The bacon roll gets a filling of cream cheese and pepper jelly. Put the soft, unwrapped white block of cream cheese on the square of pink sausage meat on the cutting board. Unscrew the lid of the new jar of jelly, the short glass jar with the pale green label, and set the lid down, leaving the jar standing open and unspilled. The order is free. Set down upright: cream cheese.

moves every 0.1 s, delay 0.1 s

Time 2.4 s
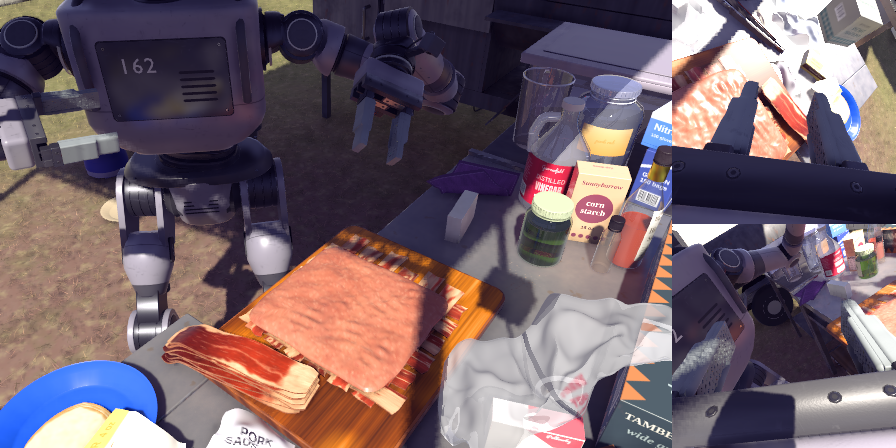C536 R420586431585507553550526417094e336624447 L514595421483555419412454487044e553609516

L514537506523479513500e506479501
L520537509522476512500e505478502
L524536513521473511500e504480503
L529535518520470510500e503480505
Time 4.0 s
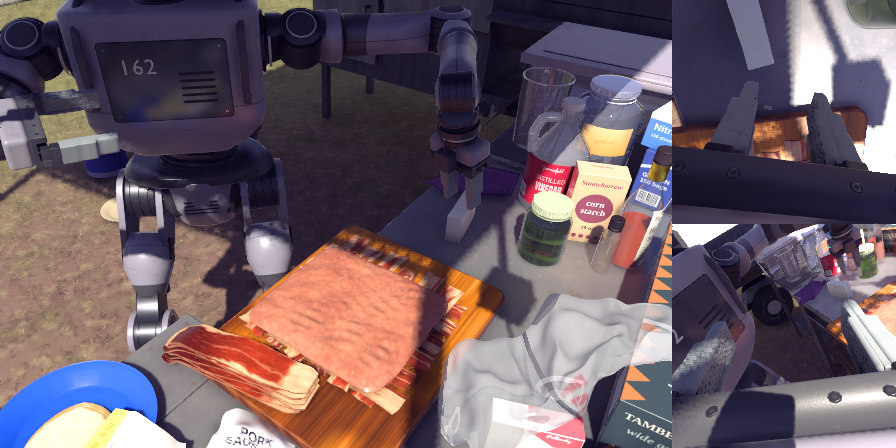C536 R420586431585507553550526417094e337624447 L559641466517598509566495425044e557584532

L513510529506477499500e500500511
L509510526506481499500e500500509
L506507520505486499500e500500506
L504505514503490499500e500501505
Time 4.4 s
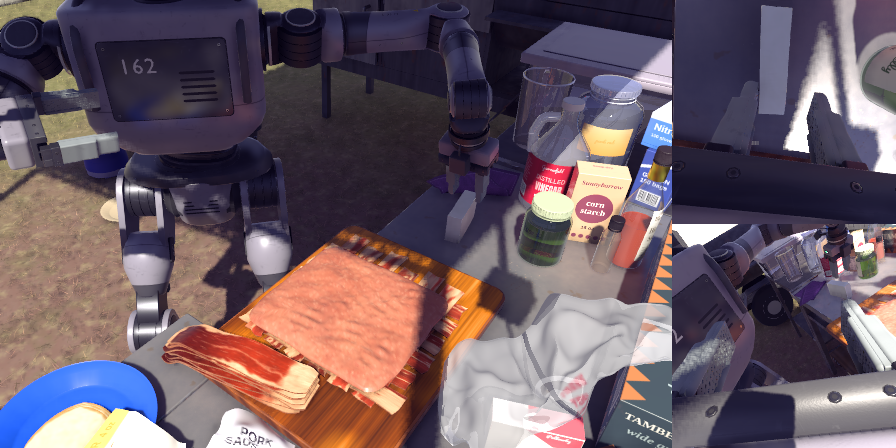C536 R420586431585507553550526417094e336624447 L564645476515597521584499446044e556584536

L503503509502494500500e500501503
L501502505501497500500e500500501
Le501500500
L500500500
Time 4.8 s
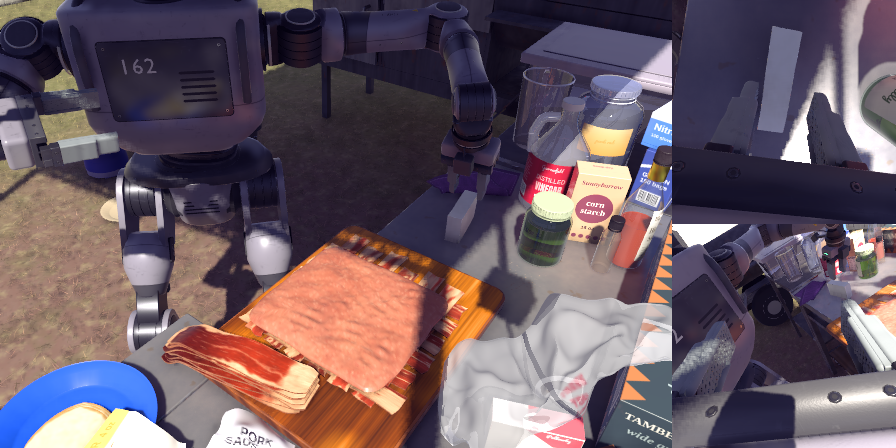C536 R420586431585507553550526417094e336624447 L564646479513596524587500451044e556584537

hold
hold
L499505502
L499512504
L500522506
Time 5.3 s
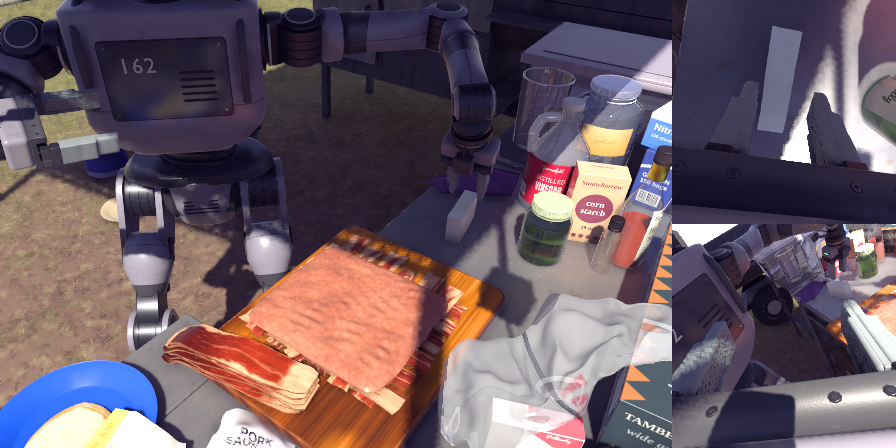C536 R420586431584507553550526417094e336624447 L564647479513596524587500451044e556584537

L501528507
L502530507
L503526506
L502518503
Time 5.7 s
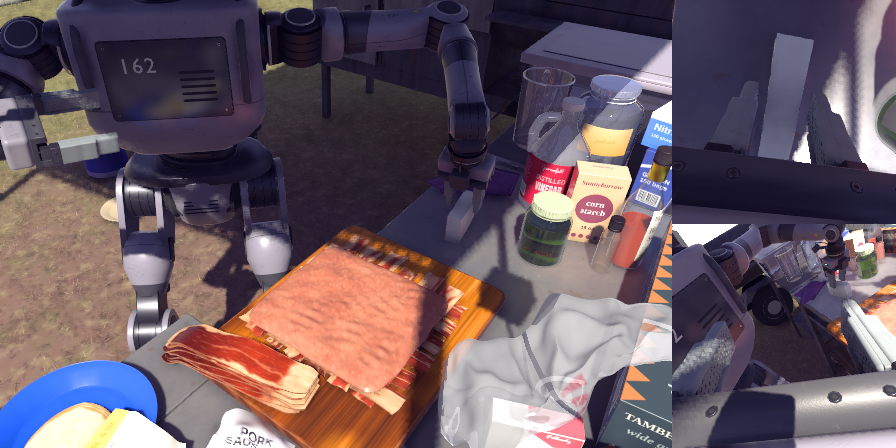C536 R420586431585507553550526417094e336624447 L565657481513596524587500452044e556584538

L501511502
hold
hold
hold
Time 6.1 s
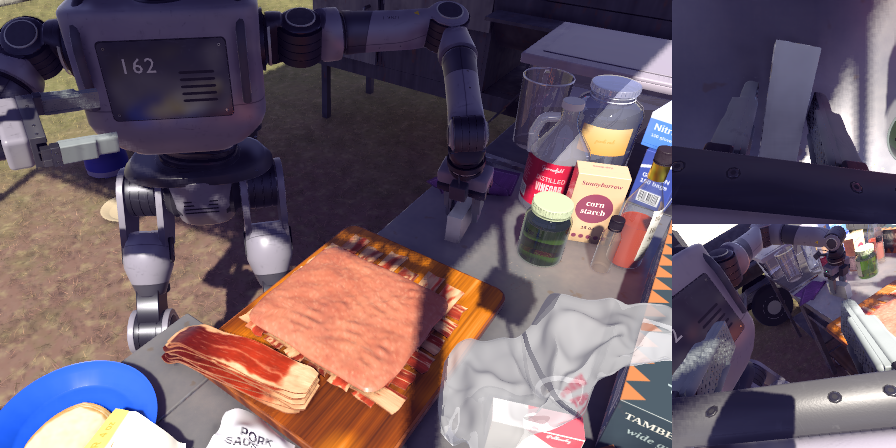C536 R420586431585507553550526417094e336624447 L565663483513596524587500451044e556584537

L500500500500500500497
hold
L500500500500500500496
hold
L500500500500500500497
hold
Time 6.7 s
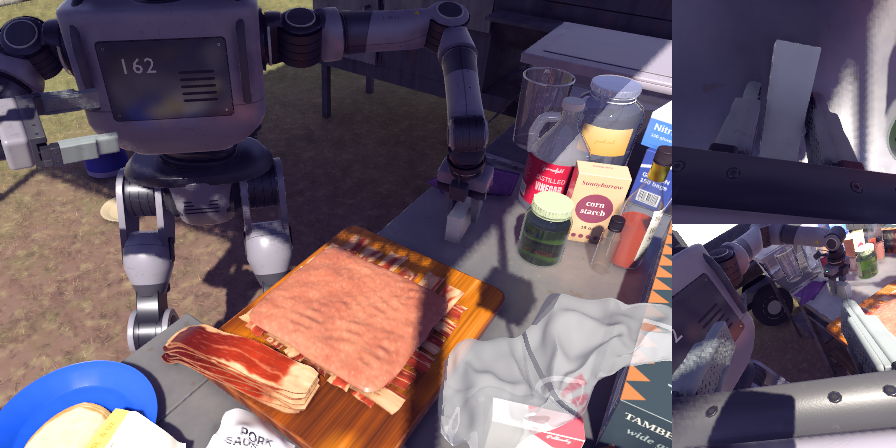C536 R420586431585507553550526417094e336624447 L565663483513596524587500451037e556584537

L500500500500500500497
hold
L500500500500500500497
hold
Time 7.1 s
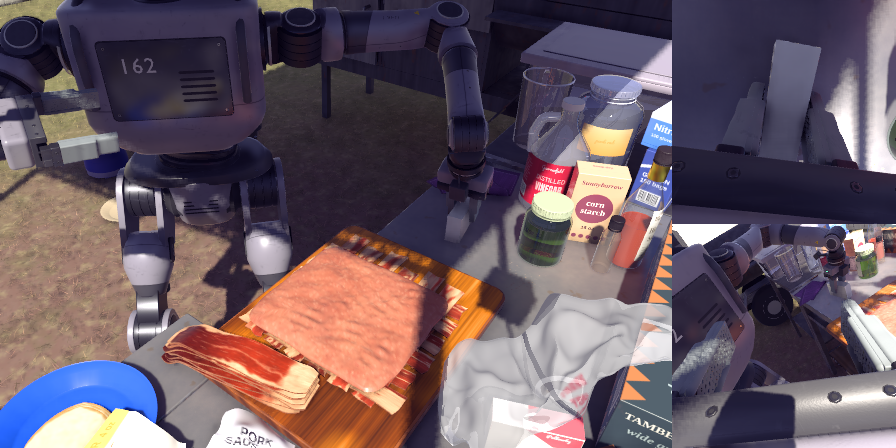C536 R420586431584507553550526417094e336624447 L565663483513596524587500451034e556584537

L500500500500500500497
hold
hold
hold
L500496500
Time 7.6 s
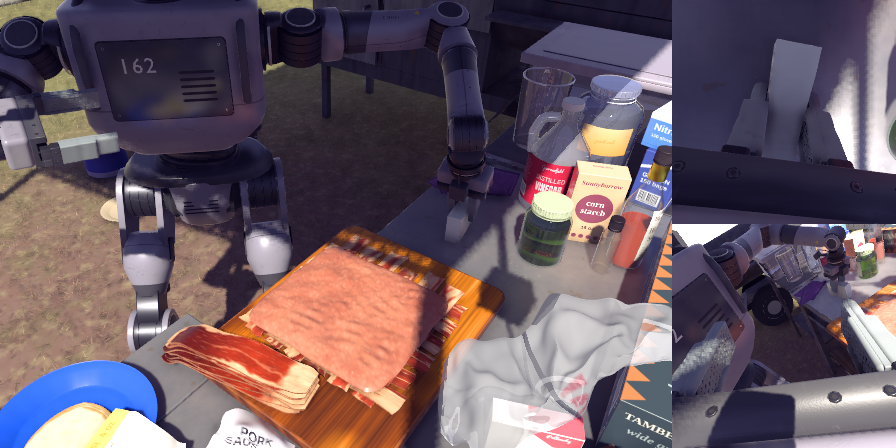C536 R420586431584507553550526417094e336624447 L565663483513596524587500451030e556584537

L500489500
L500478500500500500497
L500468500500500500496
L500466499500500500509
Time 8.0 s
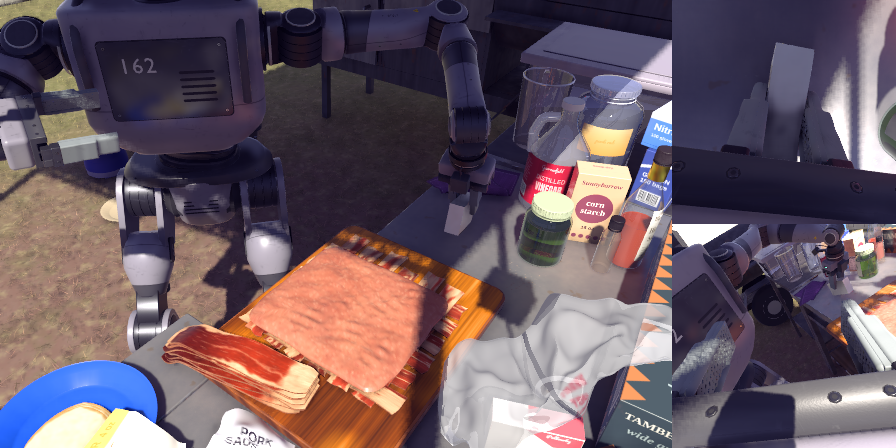C536 R420586431584507553550526417094e336624447 L565656483513596524587500451030e556584538

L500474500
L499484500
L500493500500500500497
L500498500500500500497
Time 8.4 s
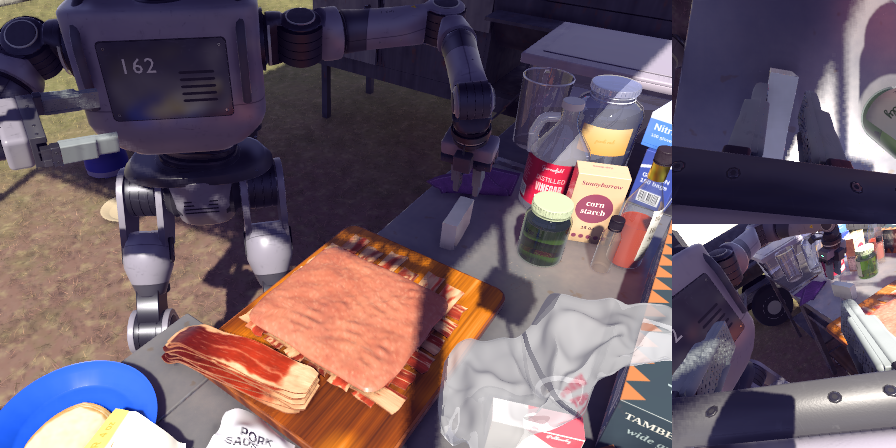C536 R420586431584507553550526417094e336624447 L565647482513596524587500451029e555583541

hold
hold
L500500500500500500521
hold
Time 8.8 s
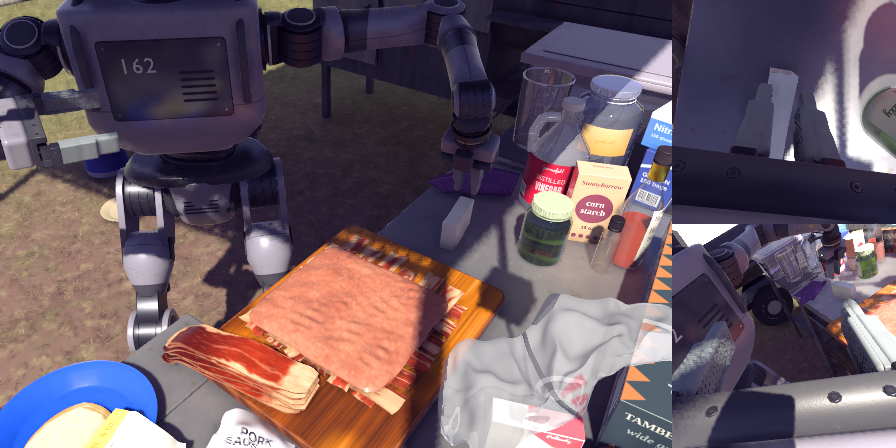C536 R420586431584507553550526417094e336624447 L565646482513596524587500451028e555583541

hold
hold
L499505498
L497512496
L495522493
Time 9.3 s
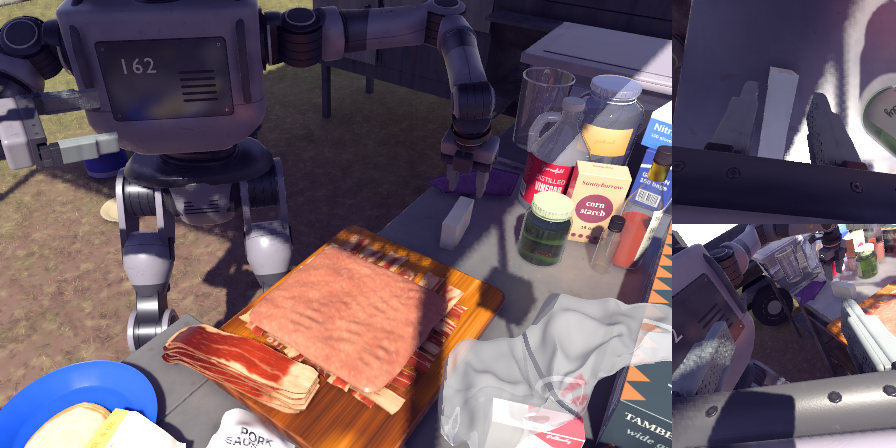C536 R420586431585507553550526417094e336624447 L565648482513596524587500451044e555583541

L494528491
L494529491500499500500
L495525491
L496517494
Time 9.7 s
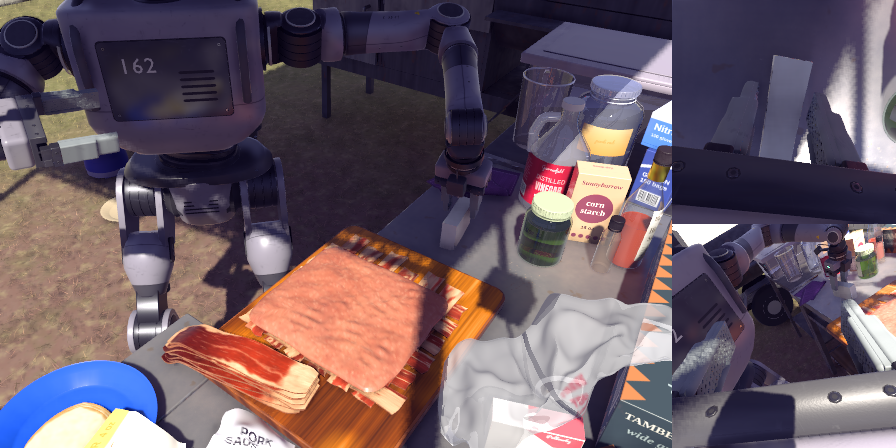C536 R420586431585507553550526417094e336624447 L563659479513596524588500452044e556585535

L497510496
L499504498
hold
L500500500
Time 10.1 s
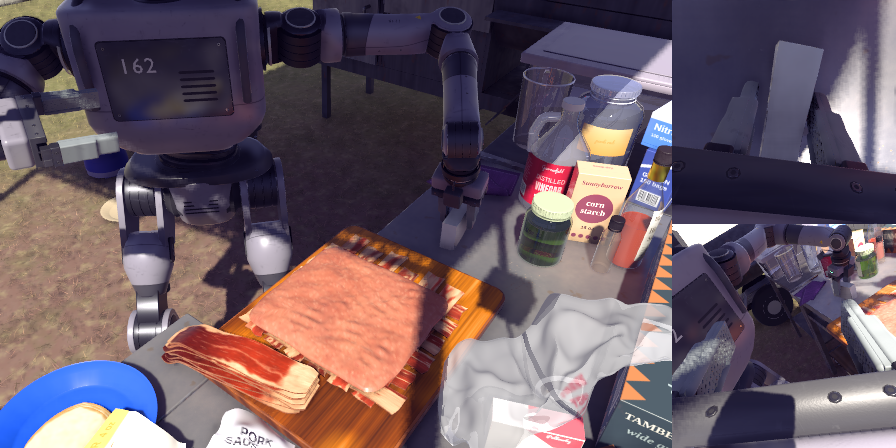C536 R420586431585507553550526417094e336624447 L562663477513596524588500452044e557586532

L500500500500500500497
hold
hold
L500500500500500500497
hold
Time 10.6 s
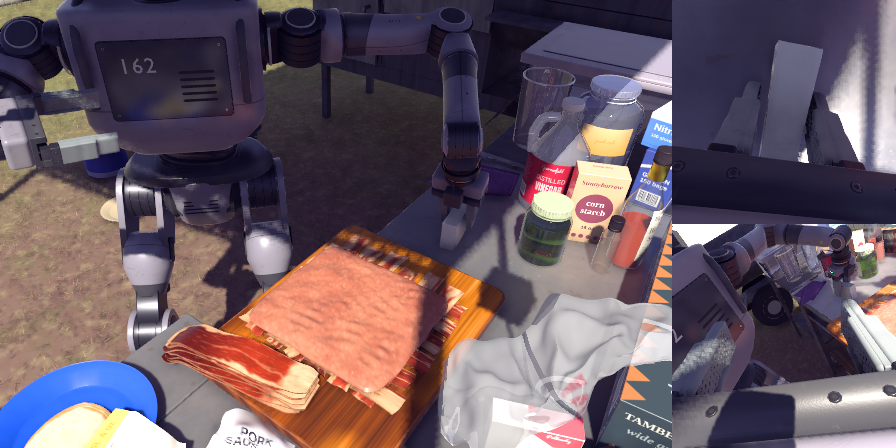C536 R420586431585507553550526417094e336624447 L562663477513596524588500452038e557586532

L500500500500500500497
hold
L500500500500500500497
hold
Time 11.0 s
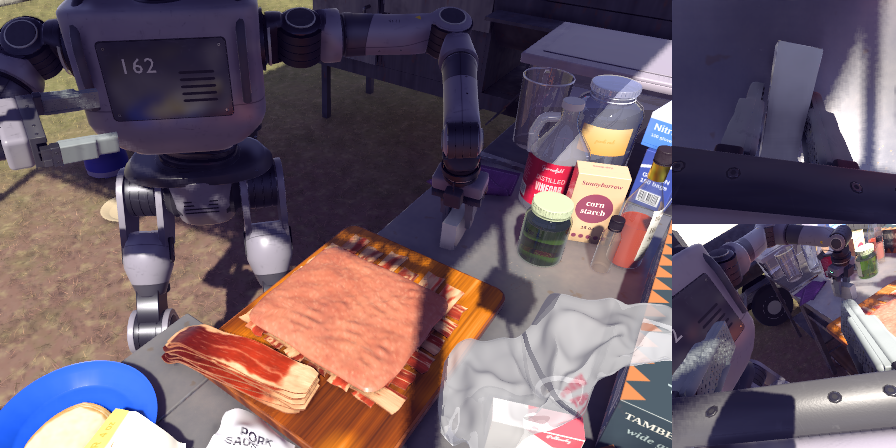C536 R420586431585507553550526417094e336624447 L562663477513596524588500452032e557586532

L500500500500500500497
hold
L500500500500500500497
hold
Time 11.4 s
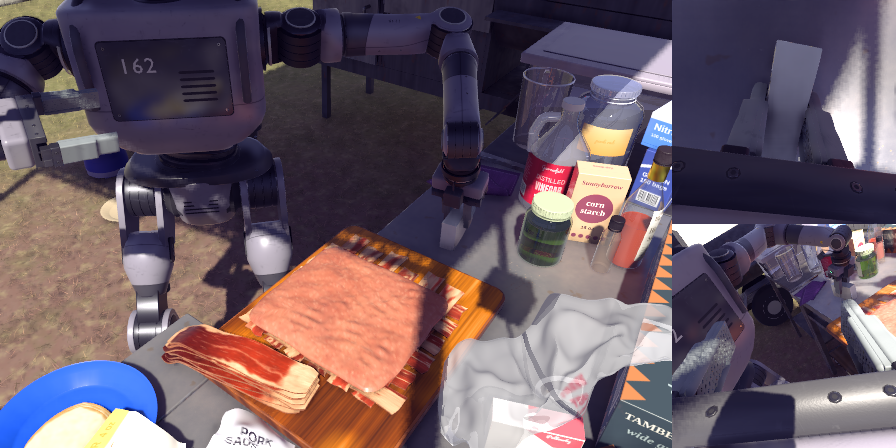C536 R420586431584507553550526417094e336624447 L562663477513596524588500452029e557586532

hold
L500499500
L500493500
L500484500
L500472500
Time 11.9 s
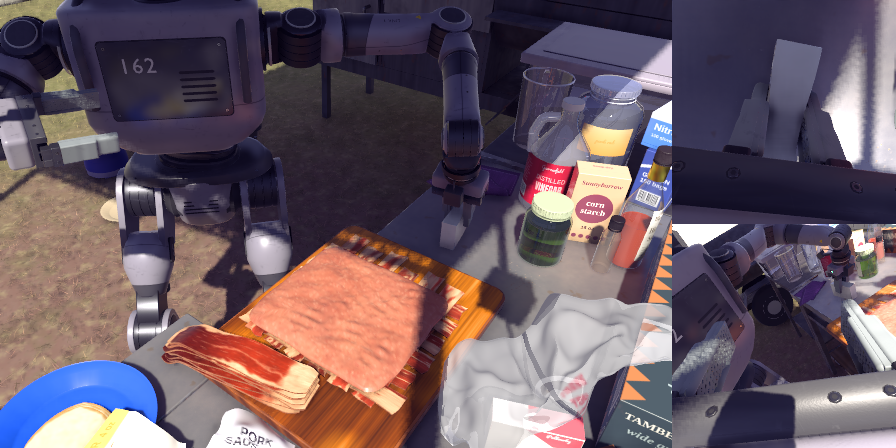C536 R420586431584507553550526417094e336624447 L562660477513596524588500452028e557585533

L500465500
L500469500
L500477500
L500488500
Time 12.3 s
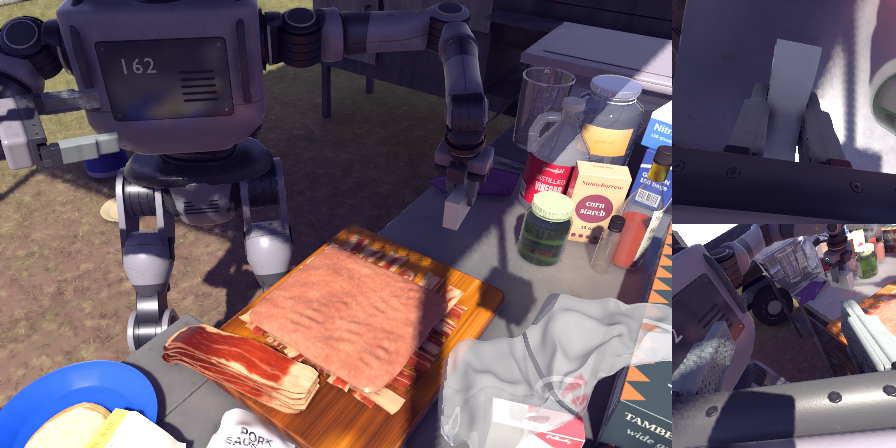C536 R420586431584507553550526417094e336624447 L562649477513596524588500452028e556584535

hold
hold
hold
L495499495500504501500
L490498489499509502500
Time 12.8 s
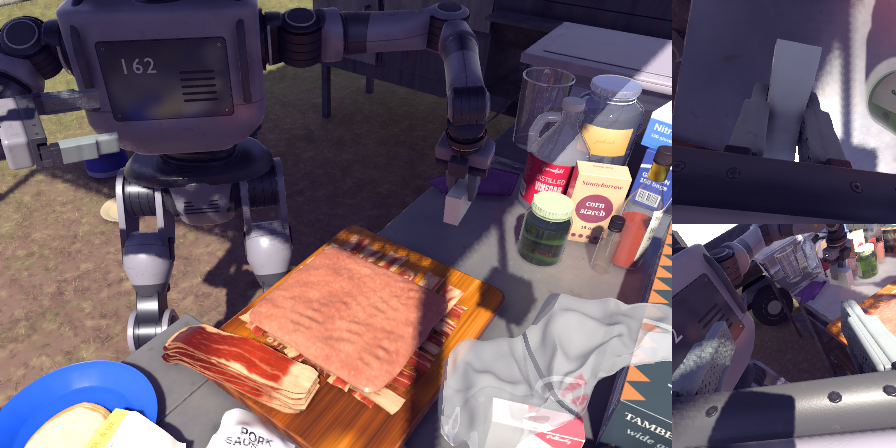C536 R420586431584507553550526417094e336624447 L562647477513596524588500452028e556584535

L483497479498517502500
L477497472498523503500
L470497465498529503500
L467498462498532503500
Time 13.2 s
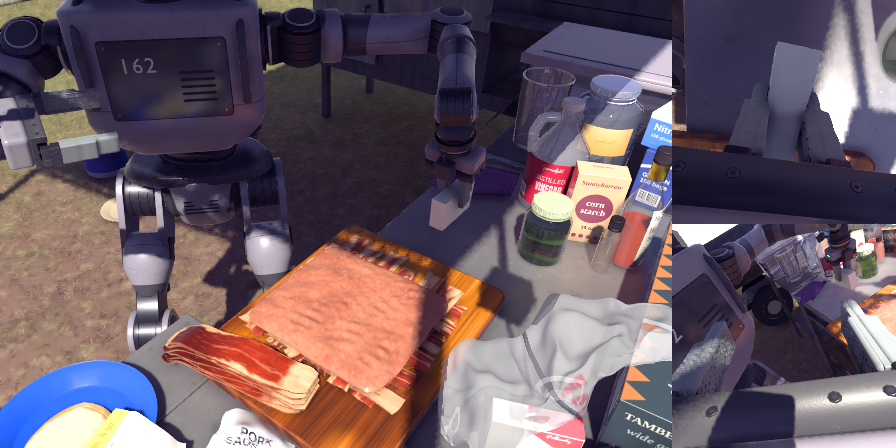C536 R420586431584507553550526417094e336624447 L555646470515597519575501434028e557585530

L466498460497533503500
L466498460497534502500
L465498460498534501500e496505463
L465499460498534500500e494505463
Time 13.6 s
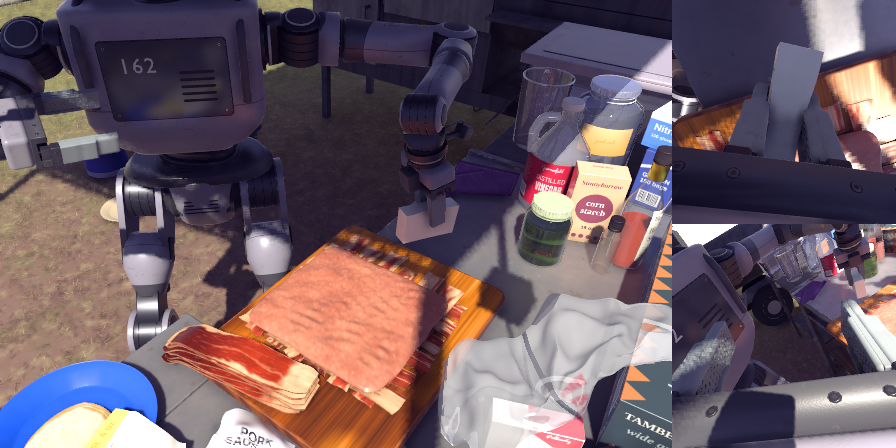C536 R420586431584507553550526417094e336624447 L540645451518598506531500405028e556590513

L466498459498533499500e491505461
L466499460498533498500e489506462
L466498461499533497500e487503462
L466499461499533496500
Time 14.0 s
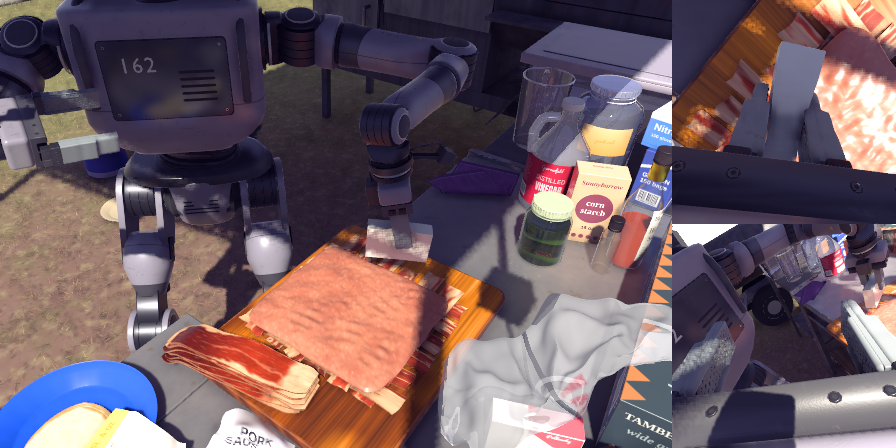C536 R420586431585507553550526417094e336624447 L526645435520598495483498402028e552592497

L467501462499530496500
L469505465499526496500
L474510471499518497500
L480515477499511498500
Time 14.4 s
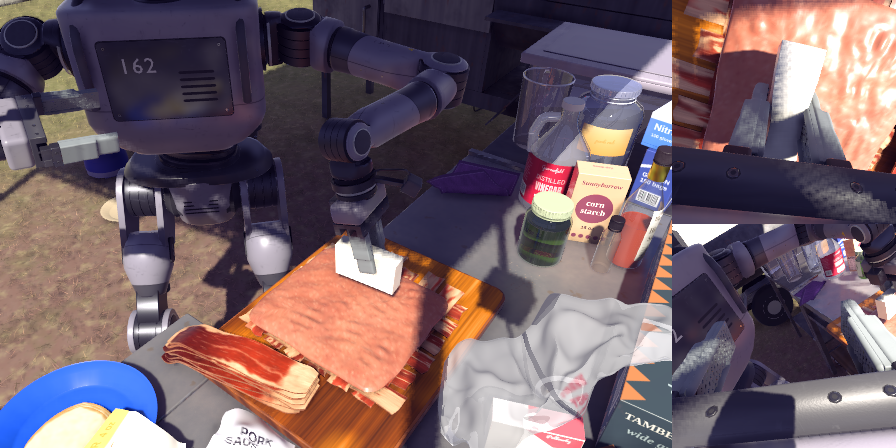C536 R420586431585507553550526417094e336624447 L512646419522596485445500417028e544594483

L488517486
L493515492500502500500
L497509497
L499505500
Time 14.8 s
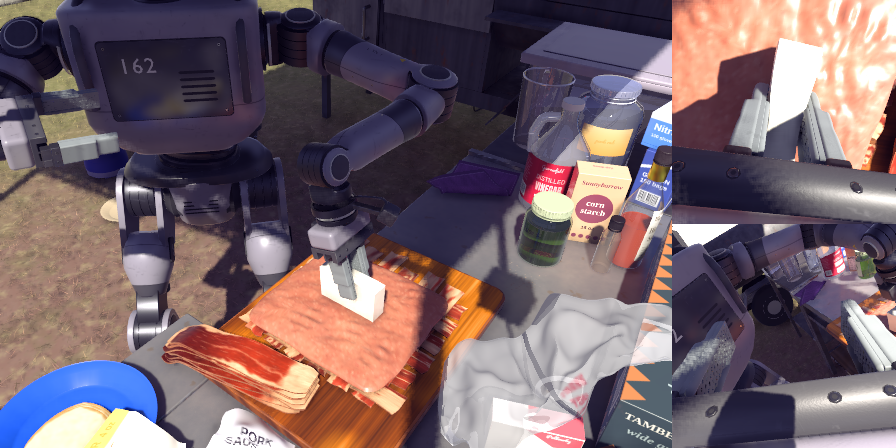C536 R420586431585507553550526417094e336624447 L507652414522596484439500421028e541597479

L500502500
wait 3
L500501501500500500526
hold
hold
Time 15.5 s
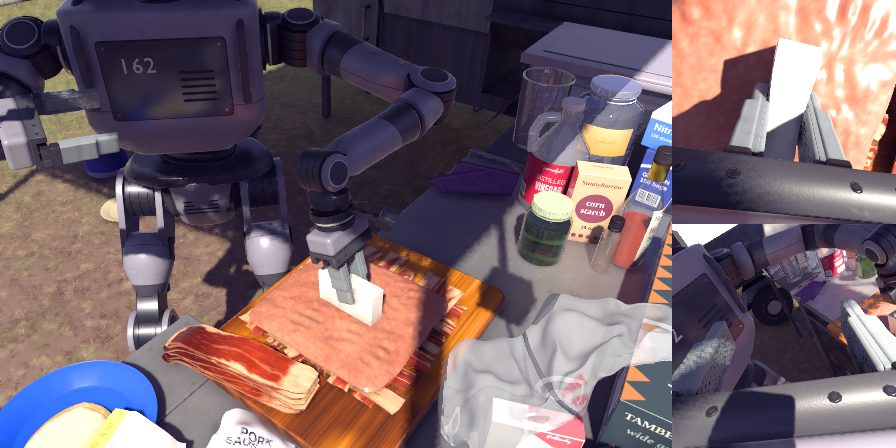C536 R420586431585507553550526417094e336624447 L507653414522596483439500421028e541597479

hold
hold
hold
hold
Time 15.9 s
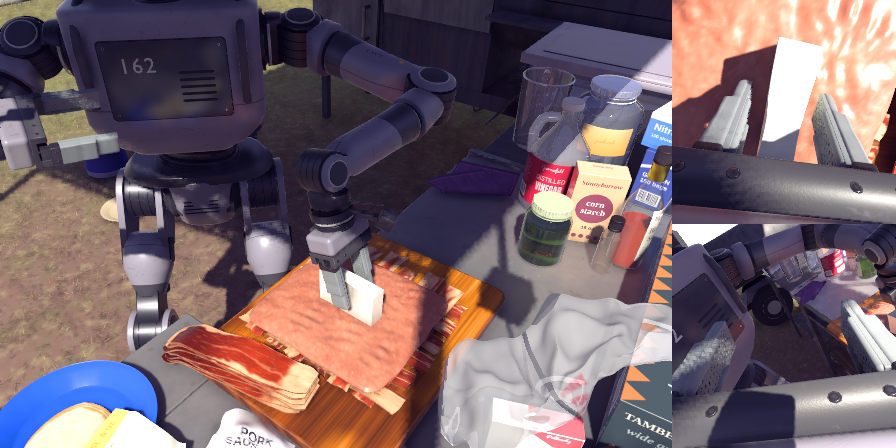C536 R420586431584507553550526417094e336624447 L507654414522596483439500421054e541597479

hold
L500496500
L499490500
L499480502500501500500
L500471505501503500500
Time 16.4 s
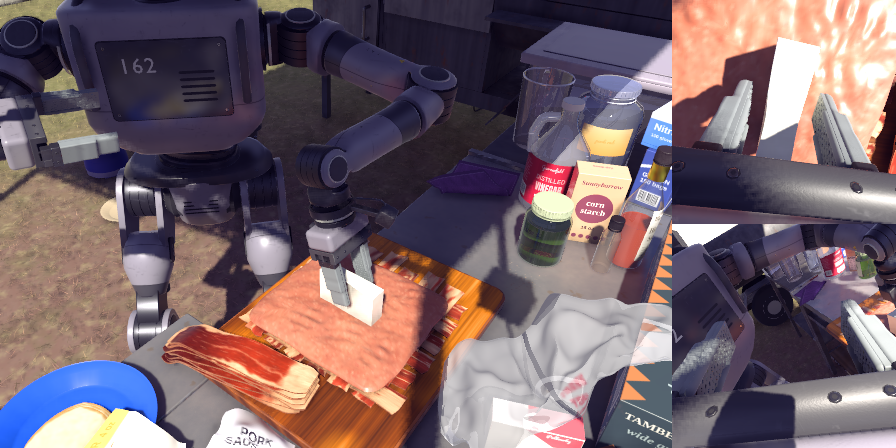C536 R420586431584507553550526417094e336624447 L507650414522596483439500421054e541595479

L508466509503511499500
L519469514505521498500
L534476518508532498540
L547483522511541497500
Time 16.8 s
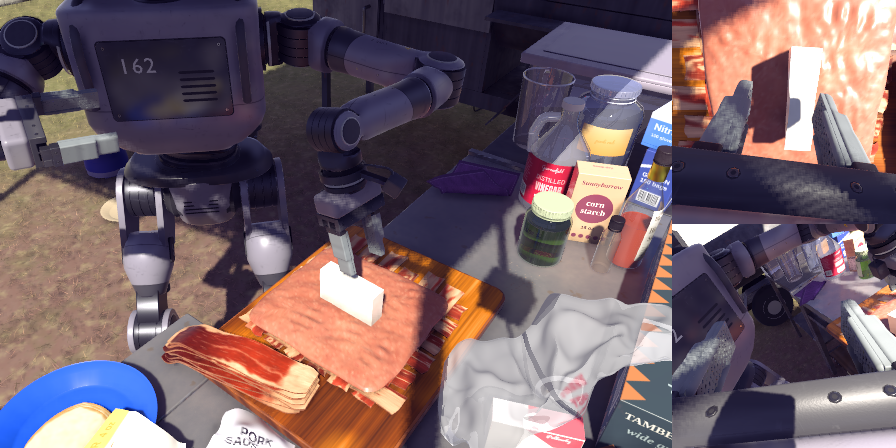C536 R420586431584507553550526417094e336624447 L515637420519597484419507442054e547590486

L554489525512547496500
L555490526511549497500
L554491525511549497500
L554491524510548497500
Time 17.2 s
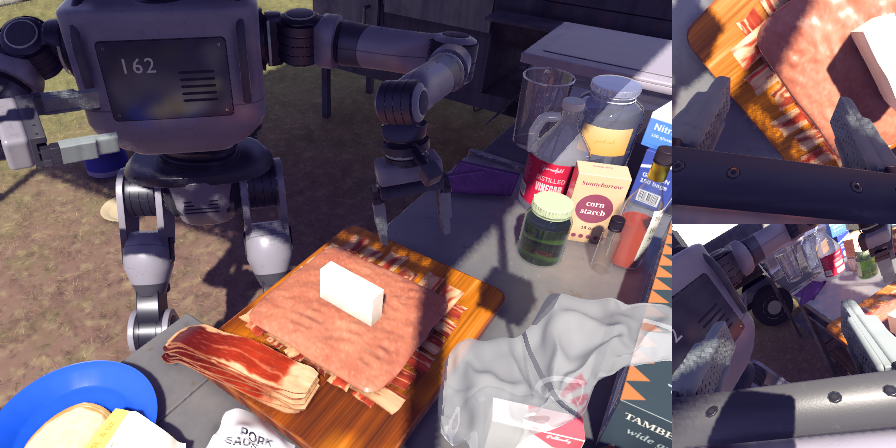C536 R420586431585507553550526417094e336624447 L534633429514598487401514498094e553587500

L554491525510549498500
L554491526509549499500
L554491525508549499500
L552491524507548499500
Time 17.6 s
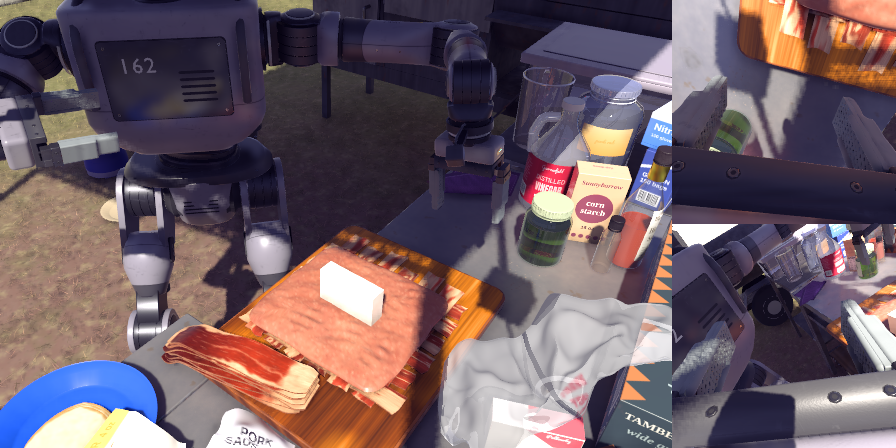C536 R420586431585507553550526417094e336624447 L559629440508599492430511570094e557585516

L552491524507548500500
L552493524507548501500
L552495524506548501500
L549498523505546501500
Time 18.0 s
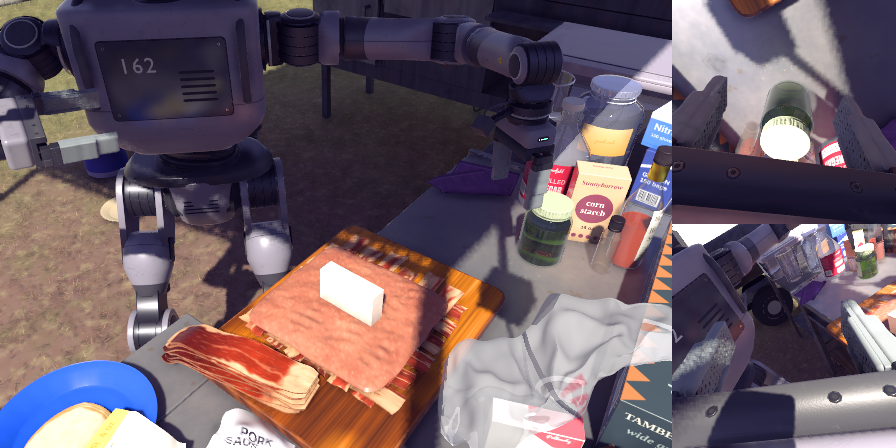C536 R420586431585507553550526417094e336624447 L581626450503600497490504599094e557585519

L546500522504543501500
L536502516503534501500
L525502511502523501500
L512501505501512500500
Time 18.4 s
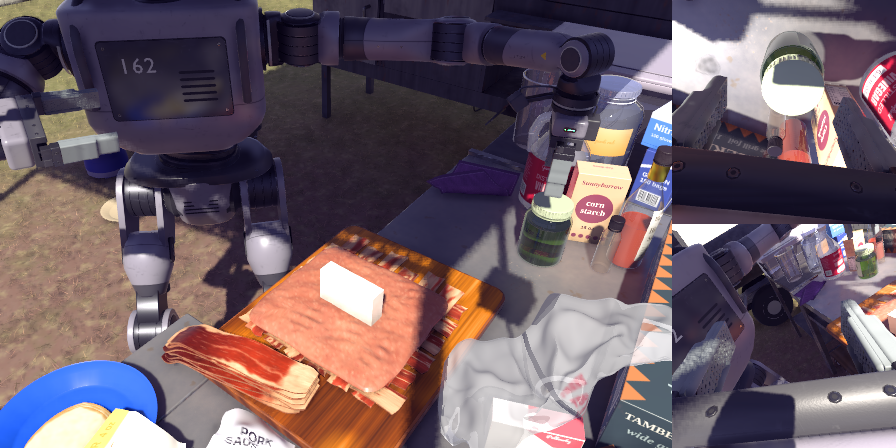C536 R420586431585507553550526417094e336624447 L596626457500600499535501594094e557585517

L504501502501505499500
hold
hold
L501505500
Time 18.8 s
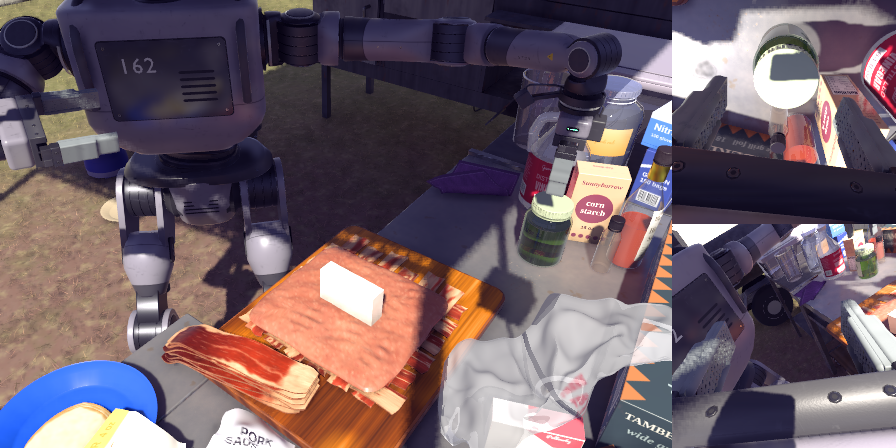C536 R420586431585507553550526417094e336624447 L598626458500600500542500591094e557585516

L502512500
L503521501
L503527501
L502527501e501501504
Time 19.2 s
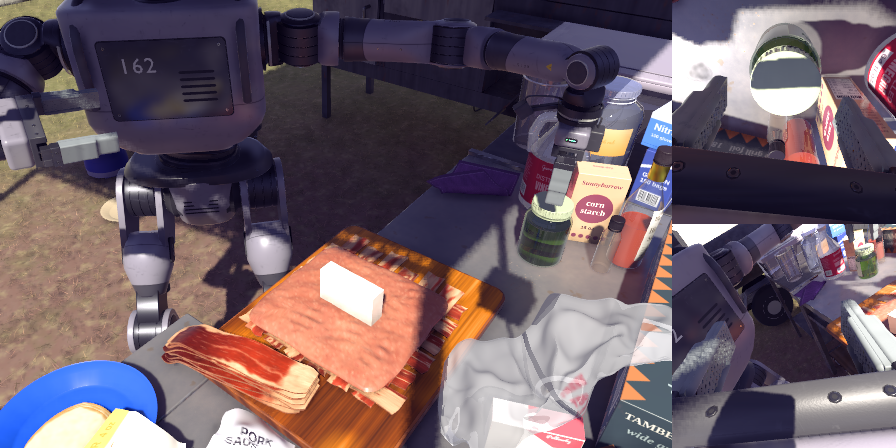C536 R420586431585507553550526417094e336624447 L598634458500600500542500591094e557586517

L501523501
L500515500
L500510500
hold
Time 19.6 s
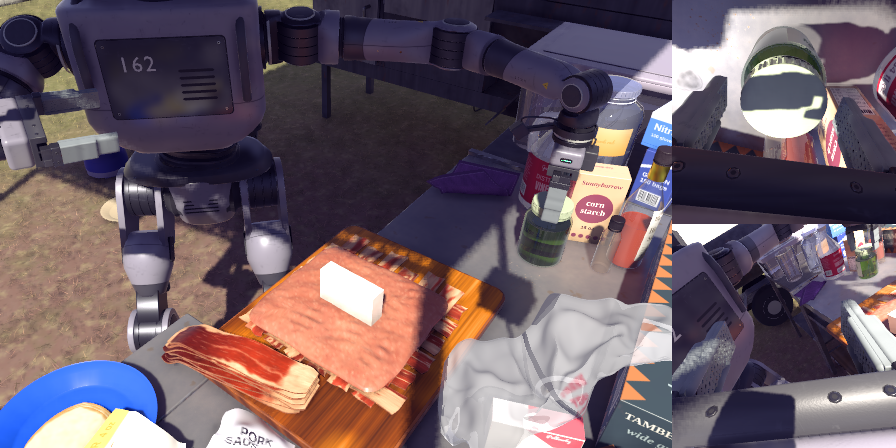C536 R420586431584507553550526417094e336624447 L599641458500600500542500591094e557586517

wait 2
L500500500500500500460
L500500500500500500460
L500500500500500500460
hold
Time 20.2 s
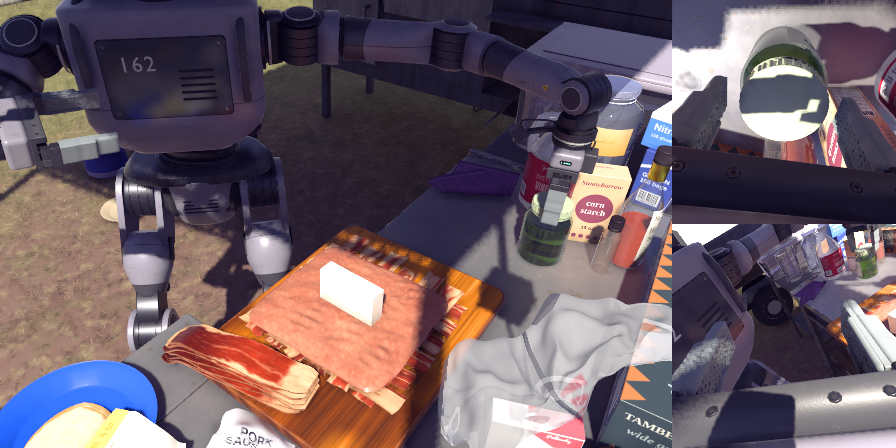C536 R420586431584507553550526417094e336624447 L599642458500600500542500591094e557587517

L500500500500500500460
L500500500500500500490
L499495500500500500490
L497486501500500500490
L496476502
